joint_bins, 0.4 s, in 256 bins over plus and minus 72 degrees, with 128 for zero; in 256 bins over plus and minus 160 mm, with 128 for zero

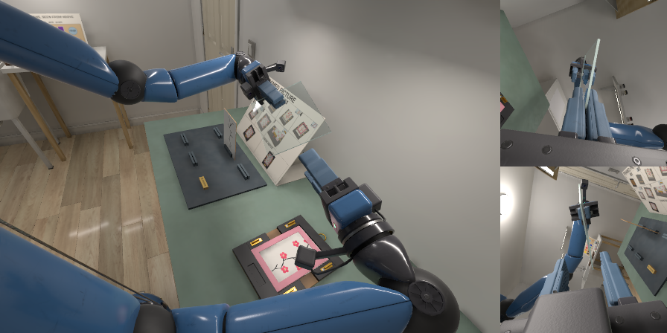R joints 35 12 96 99 -102 -8, 510 -257 368, 36 93 9, 46 -10 -88, 44. L joints -7 46 49 89 -101 157, 617 -72 393, -30 -95 -4, -46 10 88, 6. Torso joints 827. Base. Camera 215 -399 624, 54 54 -65, 74 -67 5

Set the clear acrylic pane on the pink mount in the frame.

123 127 130 127 133 128 119 128 128 128 128 128 128 1 128 128 128 128
